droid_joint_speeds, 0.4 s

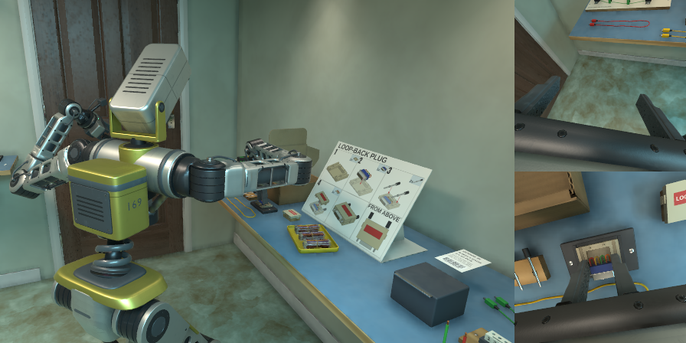R joints 87 28 -87 86 -103 91 93, 523 -136 38, 15 -10 -98, -58 -81 0, 31. L joints -20 59 75 135 -91 94 -18, 323 414 244, 80 -10 -59, -39 -83 -39, 110. Torso joints 322. Camera -662 -728 536, 85 44 -28, 47 -88 3

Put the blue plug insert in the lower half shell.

[-0.01, 0.00, -0.01, 0.00, -0.01, -0.01, 0.00, 0.58, 0.00, 0.00, 0.00, 0.00, 0.00, 0.00, 0.00, 0.00, 0.000]
